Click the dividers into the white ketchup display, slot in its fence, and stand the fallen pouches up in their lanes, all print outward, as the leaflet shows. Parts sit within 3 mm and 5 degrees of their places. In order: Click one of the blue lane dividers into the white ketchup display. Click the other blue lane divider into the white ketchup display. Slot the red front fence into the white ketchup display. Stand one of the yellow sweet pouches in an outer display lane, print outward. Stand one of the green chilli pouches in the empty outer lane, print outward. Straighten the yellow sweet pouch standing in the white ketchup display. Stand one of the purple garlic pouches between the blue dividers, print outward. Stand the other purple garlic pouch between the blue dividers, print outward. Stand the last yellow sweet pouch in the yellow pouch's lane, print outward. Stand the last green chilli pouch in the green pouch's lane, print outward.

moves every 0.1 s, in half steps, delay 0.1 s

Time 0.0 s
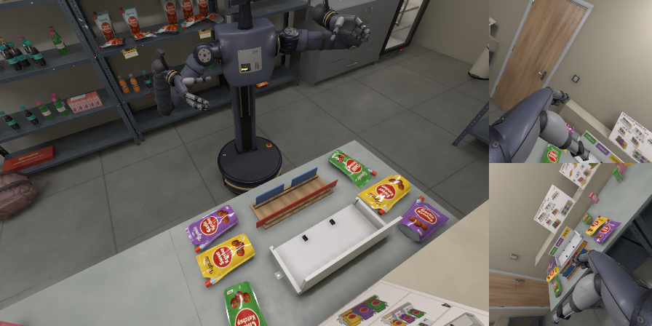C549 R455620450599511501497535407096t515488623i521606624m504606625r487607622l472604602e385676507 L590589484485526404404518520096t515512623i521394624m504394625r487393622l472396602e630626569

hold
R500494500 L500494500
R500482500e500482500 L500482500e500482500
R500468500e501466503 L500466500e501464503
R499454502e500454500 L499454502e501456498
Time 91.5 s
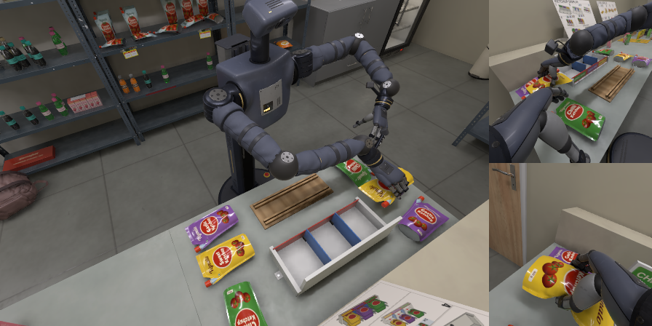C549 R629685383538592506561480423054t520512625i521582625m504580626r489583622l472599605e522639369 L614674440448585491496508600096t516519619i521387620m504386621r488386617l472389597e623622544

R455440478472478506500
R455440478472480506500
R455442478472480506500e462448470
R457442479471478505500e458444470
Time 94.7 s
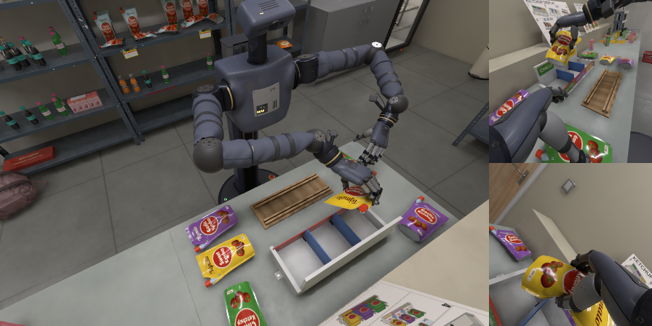C549 R579653349527589462578457455054t520512625i521582625m504579626r489583622l472599605e470612355 L604674417448585503517507598096t516519619i521387620m504386621r488386617l472389597e634622517

R491498499496496502500 L499502502500504500500
R482502498491492503500 L499506502500512500500
R467506495484486506500 L500512500499520497500
R455508492478482507500 L498518499499526497500
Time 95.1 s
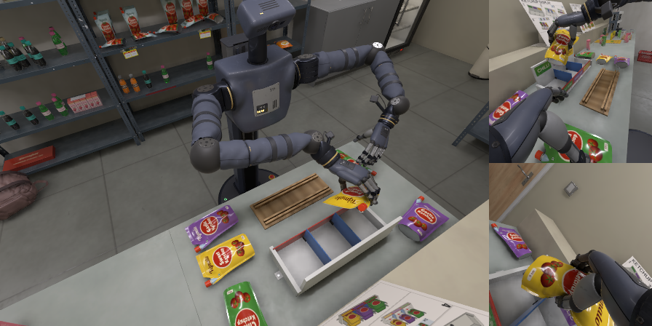C549 R577654349527587459581457460053t520512625i521582625m504579626r489583622l472599605e468611355 L604675417448585506522507597096t516519619i521387620m504386621r488386617l472389597e635622515

R448508492475478510500 L499522502499532497500
R445510493473478509500e438496500 L499522504498534496500
R445510493473478509500 L500520507498534496500
R447510494473478511500 L499520509498534496500
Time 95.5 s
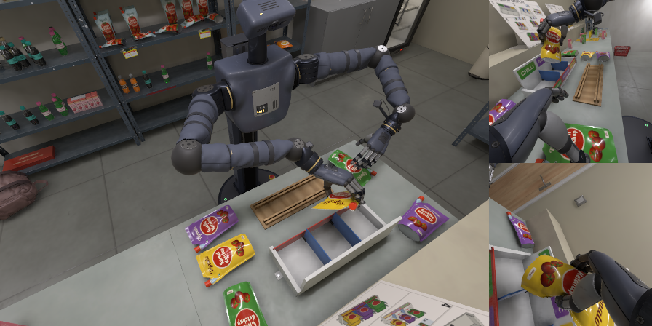C549 R566656346529580447588456482053t521512625i521582625m504579626r489583622l472599605e456612355 L604680418453587517545508589096t516519619i521387620m504386621r488386617l472389597e637622508

R447510494473478511500 L500522512496534495500
R446510491472478510500 L500522514496532495500
R446510491472478510500 L499524516498530496500
R445508493473478511500e434494517 L500526514498528496500e503500473
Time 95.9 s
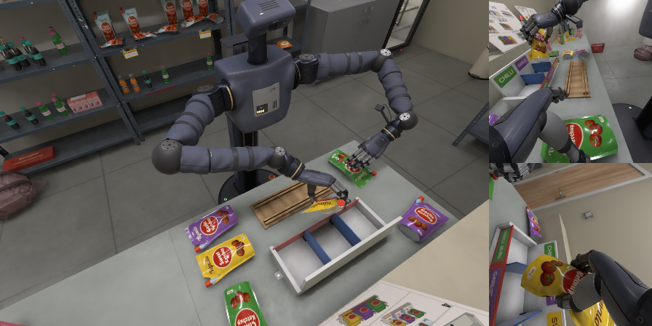C549 R555658344533570436593463506053t521512625i521582625m504579626r489582622l472599605e442612356 L604685421461588525566508575096t516519619i521387620m504386621r488386617l472389597e638623501

R445510493473478511500e439494520 L500526512498522496500e503498478
R446510491472478510500 L502520508497514498500
R447510489472480513500 L501512506498508499500
R447510489472480513500 L501506503
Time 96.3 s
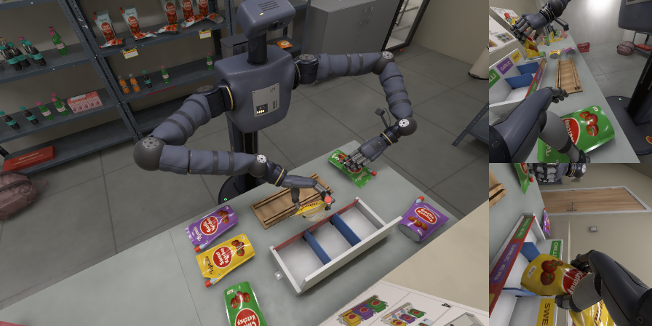C549 R542661341539557427592476531053t521512625i521582625m504579626r489582622l472599605e425613361 L605690423467590529576508564096t516519619i521387620m504386621r488386617l472389597e638623496

R448510488472480510500 L499502502
R448512485472480510500
R454514479473480511500
R462514475475482510500
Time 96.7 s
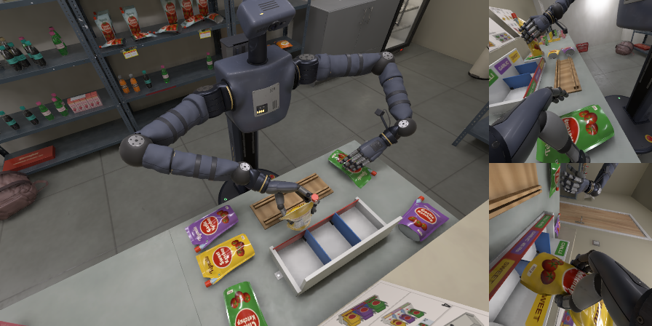C549 R532663338546545423588490546053t521513625i521582625m504579626r489582622l472599605e415615366 L605691423467590529577508564096t516519619i521387620m504386621r488386617l472389597e638623496

R475512476481486507500
R487510480488492504500
R494506487493496503500
hold
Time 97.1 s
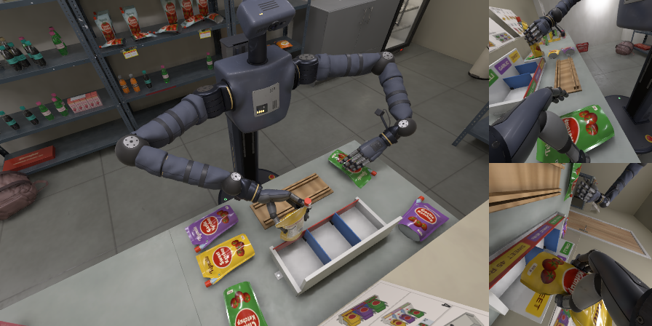C549 R528665333551538422584500555053t522513625i521582625m504579626r489582622l472599605e410618369 L605690423467590529576507564096t516519619i521387620m504386621r488386617l472389597e638623496

hold
hold
hold
hold
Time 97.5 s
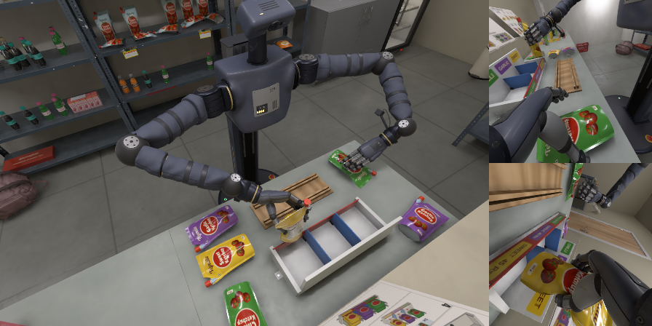C549 R528666333551538422583501555053t522513625i521582625m504579626r489582622l472599605e410618369 L605690423467590529576507564096t516519619i521387620m504386621r488386617l472389597e638623496

hold
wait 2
R510502488496500502500 L502520501
R521508471492500505500 L502542501
R535516451490502508500 L502554501
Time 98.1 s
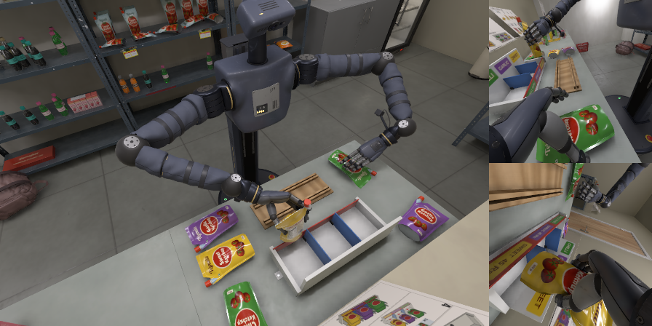C549 R528666332551537422584502555053t522513625i521582625m504579626r489582622l472599605e411618368 L605692423467590529576507564096t516519619i521387620m504386621r488386617l472389597e638624495

R541524438490502508500 L500552500
R539534437494502506500 L500540500
R532544444 L500526500
R523546458 L499512502
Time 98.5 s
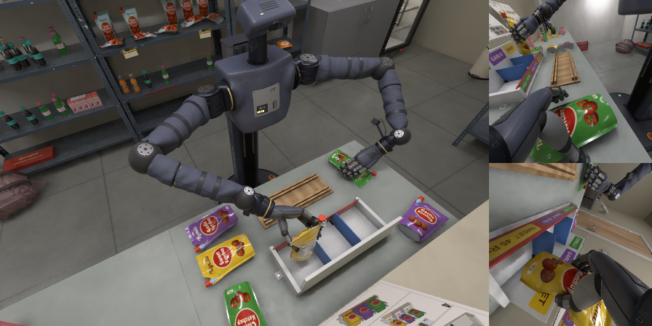C549 R537673318548535419584509554053t522513625i521582625m504580626r489582622l472599605e424623361 L605703423467590529576508564096t516519619i521387620m504386621r488386617l472389597e638628492

R514546471
R509538482
R505530492
R502522497
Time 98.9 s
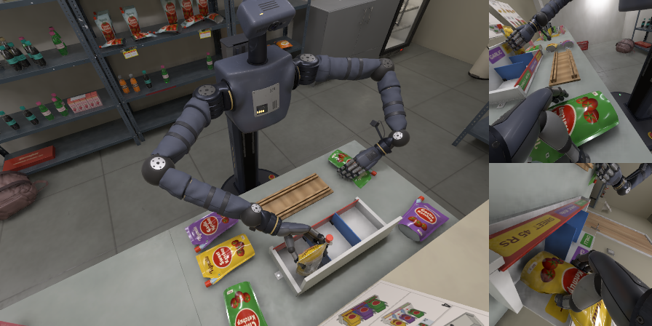C549 R540682312548535419584509553053t522513625i521582625m504580626r489582622l472599605e428631360 L605704423467590529576507564096t516519619i521387620m504386621r488386617l472389597e638628492

R500516500
R499508502
hold
hold
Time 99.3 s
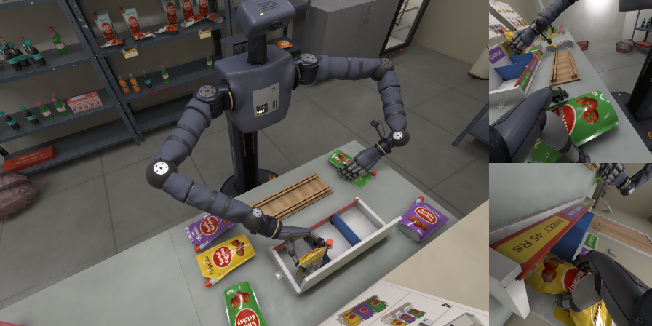C549 R541686311548535419584509553053t521513625i521582625m504580626r489582622l472599605e428635360 L605704423467590529576507564096t516519619i521387620m504386621r488386617l472389597e638628492

hold
hold
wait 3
Lt499496502i500514504m500513503r500515504l499505504
Lt500486506i501515505m500515503r499515504
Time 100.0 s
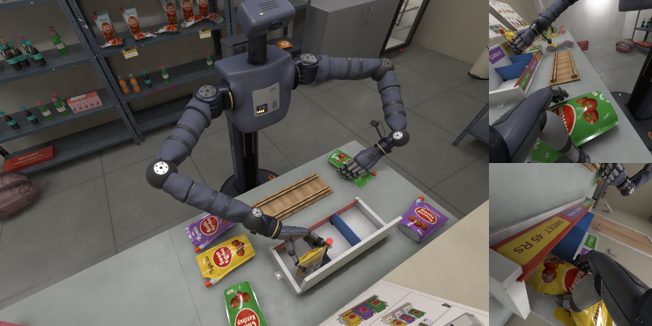C549 R541686311548535419584509553053t521513625i521582625m504580626r489583622l472599605e428635360 L605704423467590529576507564096t515519619i521389621m504388622r488389618l472390598e638628492

Lt501488504i501515504m500515502r499515504
Lt503482505i500515502m500514501r500515502l500505503
L500500500t503484503i500515502m500513501r500514501l501505503
Lt502485502i500515501m500512501l501505503
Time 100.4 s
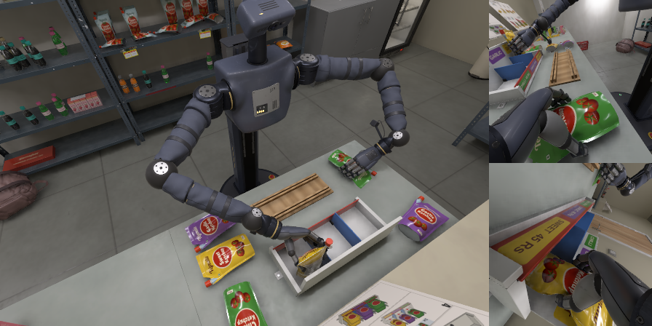C549 R541686311548535419584509553052t521513625i521582625m504580626r489583622l472599605e428635360 L605704423467590529576508564085t517505624i521405625m504406624r487405622l471396602e638628492

Lt501486501i500515500m500511501r500506500l501505503
Lt501485500m500511501l501503502
Lt502483499m500509500
Lt502484499
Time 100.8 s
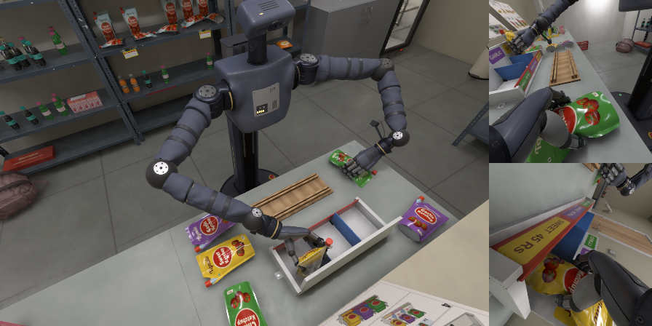C549 R541686311548535419584509553052t520513625i521582625m504580626r489583622l472599605e428635360 L605704423467590529577508564060t519492626i521417625m504417626r488412622l472401605e638628492

Lt501487499r500503500
Lr500504499
Rt498492500i500506500m500506500r499503500l500503498 Lr500506499
Rt496485501i500509500m500515501r499515499l500504498 Lr500506499
Rt496481499m500515501r499515499l500504498 Lr500503500
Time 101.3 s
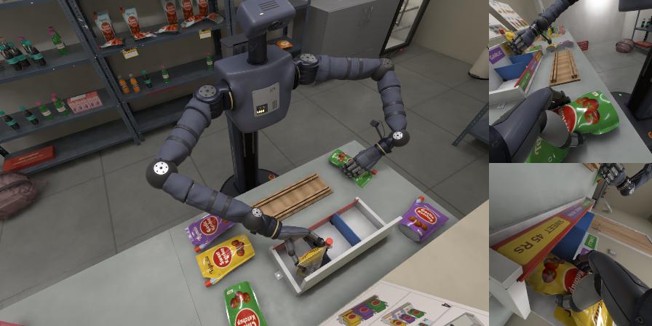C549 R541686311548535419584509553056t520512625i521584625m504581626r489583622l472600605e428635360 L605704423467590529577508564055t520488625i521417625m504418626r488415621l472402605e638628492

Rt496482497i500505500m500516500r499513499 Lr499500501
Rt497484496i500503501m500513499r500508500 Lr499498502
Ri500503501r500506500 Lr499496502
Ri500503500m500504499r500504500 Lr499494501
